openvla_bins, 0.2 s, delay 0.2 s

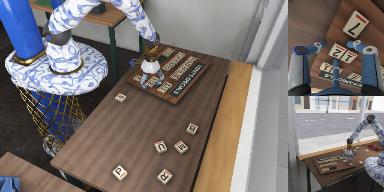R 29 -67 1149, -2 72 70, 59 -56 59, 63, tips 0 -40 147, 35 20 147, -32 19 146. Base. Camera 777, 0 -72 -69

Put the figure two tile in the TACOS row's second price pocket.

128 122 123 128 128 128 120 128 128 128 128 128 128 128 128 128 128 128 128
